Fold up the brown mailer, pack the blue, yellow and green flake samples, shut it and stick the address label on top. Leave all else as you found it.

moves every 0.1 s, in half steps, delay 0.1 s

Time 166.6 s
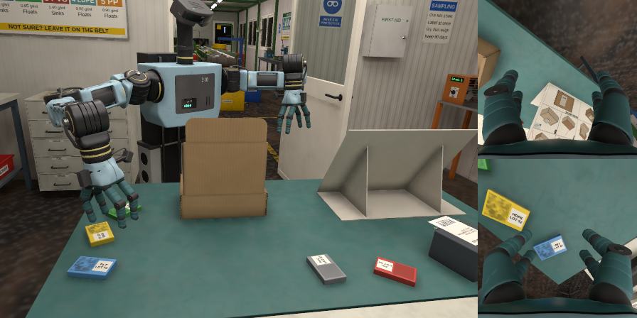C520 R435594413515599498587486453074t519455631i519545631m481545631r481455631e385548478 L555571542510599490569500572111t519566631i519434631m481434631r481566631e563538619

R487506487504554507500
R487506487504554507500
R487508484504554507500
R486508486504554507500
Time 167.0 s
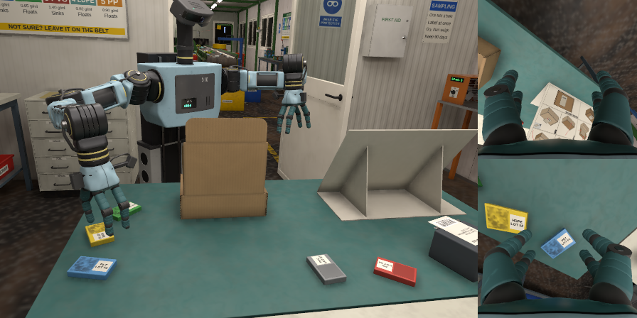C520 R433595410510599497570491429074t519455631i519545631m481545631r481455631e386548477 L555571542510599490569500572111t519566631i519434631m481434631r481566631e563538619

R487508487504554507500
R487508487504554507500e523498492
R487508487504554507500
R486508486504554507500
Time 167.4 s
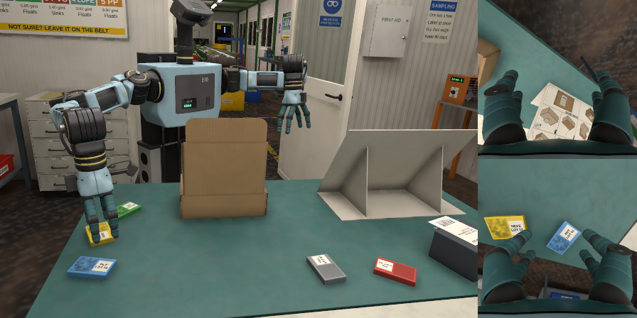C520 R430597408506600498547495412074t519455631i519545631m481545631r481455631e389549476 L555571542510599490569500572111t519566631i519434631m481434631r481566631e563538619

R485508484503554506500
R478514474503552506500
R472518469503548506500
R475516474503536506500
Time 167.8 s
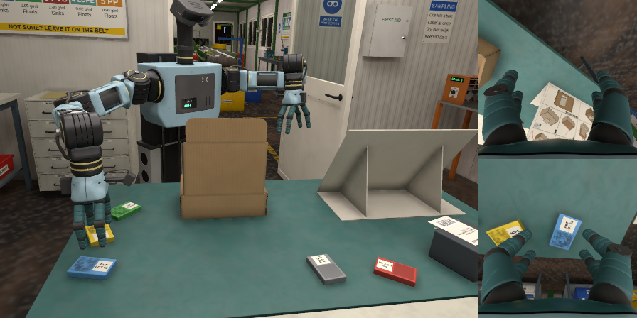C520 R428599405502600499521499402074t519455631i519545631m481545631r481455631e393549474 L555571542510599490569500572111t519566631i519434631m481434631r481566631e563538619

hold
hold
hold
hold
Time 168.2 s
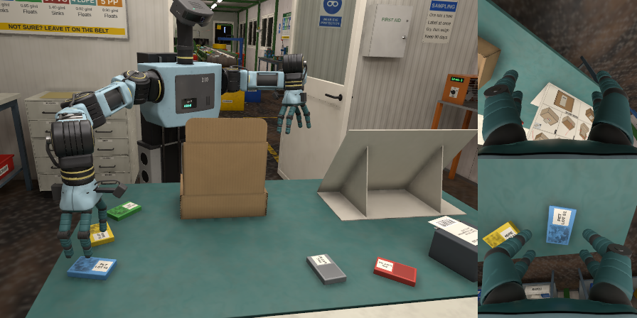C520 R425601401500600501505501400074t519455631i519545631m481545631r481455631e398549473 L555571542510599490569500572111t519566631i519434631m481434631r481566631e563538619

R500498503
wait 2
R504518499500514500500t500501500m500499500r500501500
R509540494500526500500t500505500i500494500m500494500r500506500
R510562493500528500500t500503500i500497500m500497500r500502500
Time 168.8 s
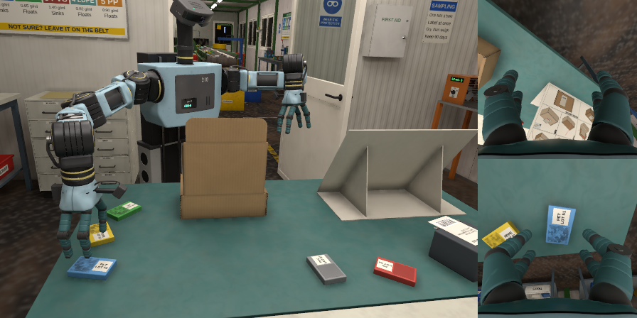C520 R425601401500600500504500400074t519455631i519545631m481545631r481455631e399550473 L555571542510599490569500572111t519566631i519434631m481434631r481566631e563538619

R509572494499522499500t500506500i500492500m500493500r500508500
R504570499t500499500i500500499m500501500r500499500
R500560503t500499500i500501500
R501540504
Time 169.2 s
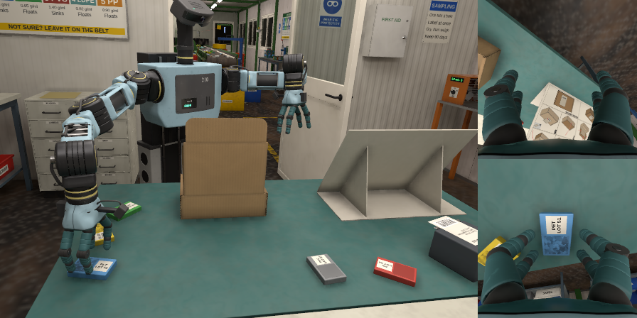C520 R426612399500600501491501400063t519460631i519539631m481540631r481461631e403553473 L555571542510599490569500572111t519566631i519434631m481434631r481566631e563538619

R499522504499502501500t500499500
Ri500501500
Rt500506500i500494500m500495500r500505500
Rt500512500i500489500m500489500r500511500
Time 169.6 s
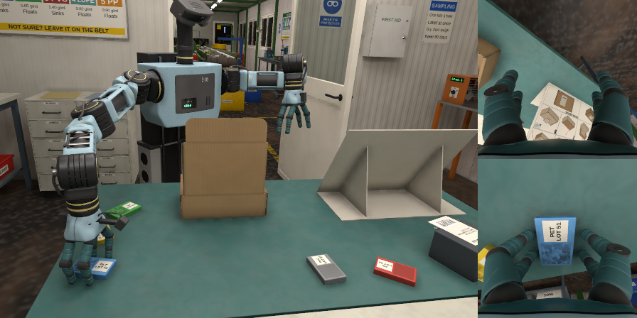C520 R426617399500600500490500401068t519458631i519542631m481542631r481458631e404555473 L555571542510599490569500572111t519566631i519434631m481434631r481566631e563538619

Ri500489500m500489500r500511500
Rt500503499i500494499m500494499r500506499
Rt500507499i500487498m500489498r500511498
Rt500512498i500480496m500481496r500518496
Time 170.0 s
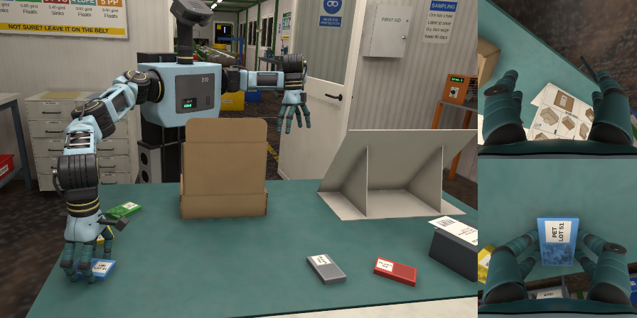C520 R426617399500600500490500401052t519467631i519535631m481534631r481466631e404555473 L555571542510599490569500572111t519566631i519434631m481434631r481566631e563538619

R501494504t500513498i500480496m500481496r500520496
R501482504r500519496
R501464504
R500440503
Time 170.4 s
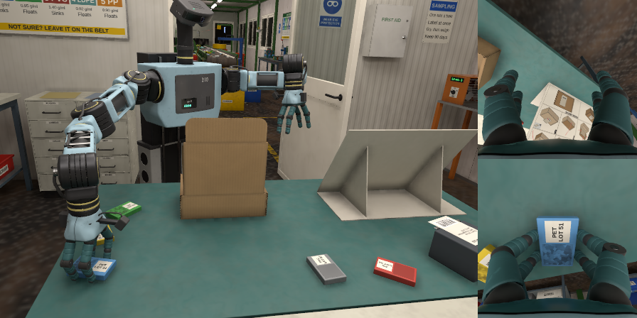C520 R426617399500600500490500401049t519468631i519534631m481533631r481467631e404555473 L555571542510599490569500572111t519566631i519434631m481434631r481566631e563538619

R499426504
R499438504
hold
hold
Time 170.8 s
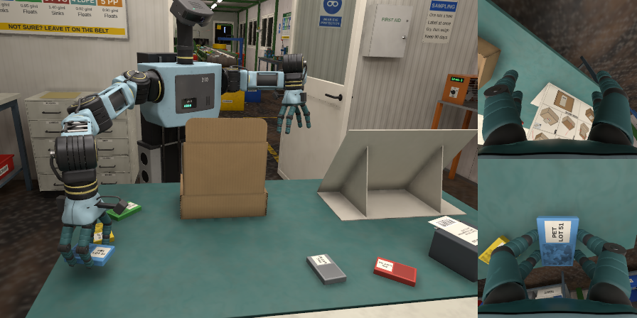C520 R426608399500600500490500401049t519468631i519534631m481533631r481467631e402552473 L555571542510599490569500572111t519566631i519434631m481434631r481566631e563538619

hold
hold
hold
R525484537 L529500533
R550474571 L560500561
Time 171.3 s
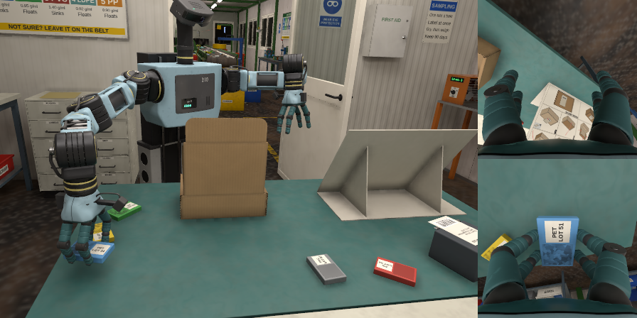C520 R426606399500600500490500401049t519468631i519534631m481533631r481467631e402551473 L555571542510599490569500572111t519566631i519434631m481434631r481566631e563538619

R573470602e426500519 L586500587
R584472617e440494517 L591498595
R588480621 L569498573
R587488614 L542498543
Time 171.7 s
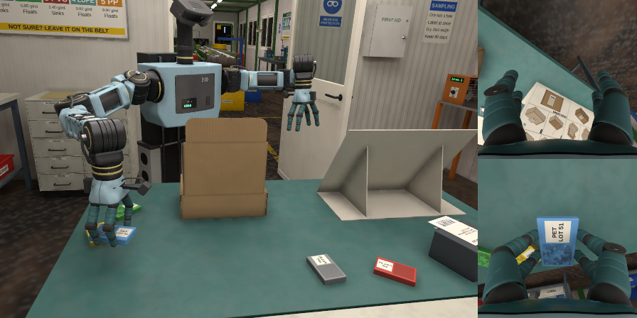C520 R437602413499600498490498401049t519468631i519533631m481533631r481467631e393551475 L567571553509599490569501572111t519566631i519434631m481434631r481566631e563539630

R566494584 L517500517
R538498550
hold
hold
